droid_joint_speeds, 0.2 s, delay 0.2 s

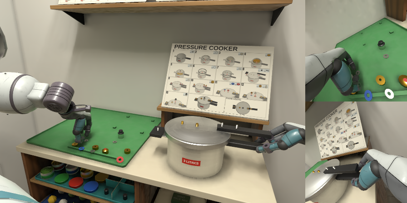R joints 97 61 -53 81 125 -59 9, 827 -321 109, -21 80 -57, 97 25 -1, 11, tips 22 37 153, 23 81 154, 9 55 78. L joints 127 72 -95 134 51 -89 93, 629 324 16, 0 0 -100, -87 -50 0, 11, tips 24 -36 134, 26 -81 135, 8 -54 93. Torso joints 294. Base. Camera 137 -352 455, 79 52 -32, 56 -83 1

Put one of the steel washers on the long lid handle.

[0.00, 0.00, 0.00, 0.00, 0.00, 0.00, 0.00, 1.00, 0.000, 0.000, 0.000, 0.000, 0.000, 0.000, 0.000, 0.000, 0.000, -0.03, -0.01, -0.01, -0.02, -0.04, 0.02, 0.01, 0.91, 0.000, 0.000, 0.000, 0.000, 0.000, 0.000, 0.000, 0.000, 0.000, 0.000, 0.000, 0.000, 0.00]
